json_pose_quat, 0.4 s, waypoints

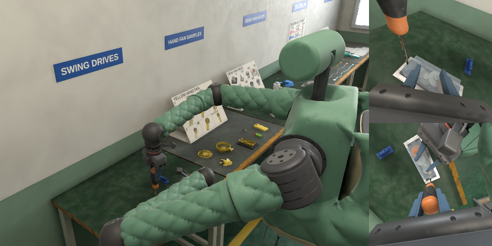R 639 13 192, 1 -1 -100, -90 43 -1, 29. L 620 -56 65, 81 11 -57, 13 -99 0, 48. Base. Camera 14 1001 1022, 39 -80 -45, -90 -44 0
{"right": {"position": [0.639, 0.013, 0.192], "rotation": [0.001, -0.535, 0.845, -0.004], "gripper": 0.029}, "left": {"position": [0.620, -0.056, 0.065], "rotation": [0.033, -0.884, -0.059, -0.462], "gripper": 0.048}, "base": [0.000, 0.000, 0.000]}

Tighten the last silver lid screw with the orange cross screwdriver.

{"right": {"position": [0.638, 0.013, 0.182], "rotation": [0.001, -0.520, 0.854, -0.004], "gripper": 0.000}, "left": {"position": [0.620, -0.056, 0.064], "rotation": [0.028, -0.885, -0.061, -0.461]}}
